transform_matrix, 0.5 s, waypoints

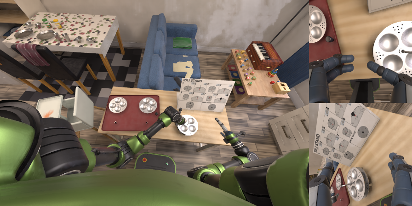R 413 -422 175, 80 20 -57, -36 -60 -71, 126, tips 0 -75 146, 12 74 147, -12 74 147. L 431 -98 126, 28 11 -95, -20 -97 -17, 26, tips 0 22 130, 12 -21 130, -12 -21 131. Base. Camera 97 9 971, 48 7 -87, 14 -99 0
right matrix: 0.486 -0.360 0.796 0.413 -0.772 -0.603 0.199 -0.422 0.409 -0.712 -0.571 0.175; gripper: 0.126; thumb: 0.000 -0.075 0.146; index: 0.012 0.074 0.147; middle: -0.012 0.074 0.147
left matrix: 0.938 -0.198 0.284 0.431 -0.237 -0.965 0.110 -0.098 0.252 -0.171 -0.952 0.126; gripper: 0.026; thumb: 0.000 0.022 0.130; index: 0.012 -0.021 0.130; middle: -0.012 -0.021 0.131
base: 0.000 0.000 0.000

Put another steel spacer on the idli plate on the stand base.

right matrix: 0.486 -0.360 0.796 0.413 -0.772 -0.604 0.198 -0.423 0.409 -0.711 -0.571 0.175
left matrix: 0.733 -0.028 0.680 0.421 -0.294 -0.914 0.279 0.094 0.614 -0.404 -0.678 0.071; gripper: 0.027; thumb: 0.000 0.023 0.129
